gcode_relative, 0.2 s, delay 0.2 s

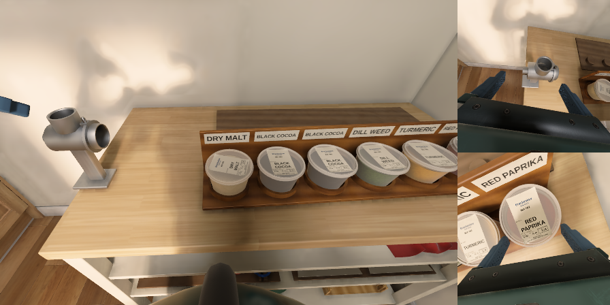R 443 -668 913, 39 -6 -92, -13 -99 1, 105. L 418 382 1091, 70 -10 -71, -14 -99 0, 110. Base. Head -2 41. Camera 113 -3 1248, 75 -3 -66, -4 -100 0

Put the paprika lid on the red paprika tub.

T1 G91 G1 X0.4 Y-0.2 Z0.3 A0.2 B3.4 C0.0 S96.0
